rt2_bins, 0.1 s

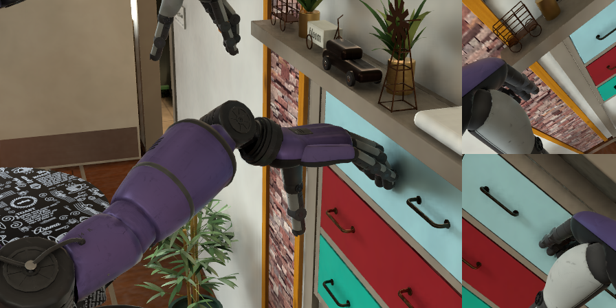R 1072 -258 26, 41 6 -91, 90 12 42, 168, tips 26 -19 216, 37 182 218, 8 179 220, -21 180 213, -49 181 180. L 899 265 229, 0 0 -100, -100 0 0, 168, tips 26 18 216, 37 -182 218, 7 -183 219, -22 -184 213, -49 -181 180. Camera 493 -1492 702, 25 89 -39, 96 -28 -1

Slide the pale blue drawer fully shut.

0 119 128 128 128 128 128 0 128 128 128 128 128 128 128 128 128 128 129 128 128 128 128 128 128 128 128 128 128 0 128 128 128 128 128 128 128 128 128 128 128 128 128 128 128
